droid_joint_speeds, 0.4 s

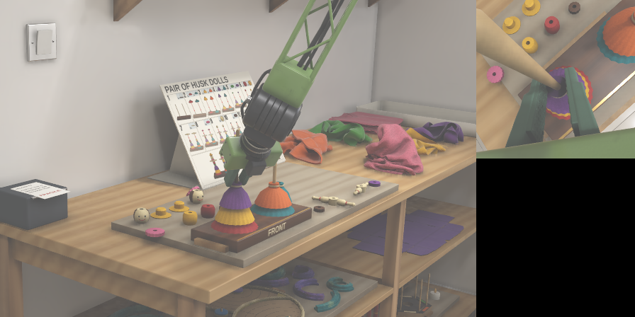R joints -16 59 95 -101 29 140, 1025 153 938, 58 -33 -74, -50 -87 0, 23. Torso joints 816. Camera 95 1469 1389, 56 -79 -24, -81 -58 3

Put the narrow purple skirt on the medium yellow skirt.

[0.00, 0.00, 0.00, 0.00, 0.00, 0.00, 0.60, 0.000]
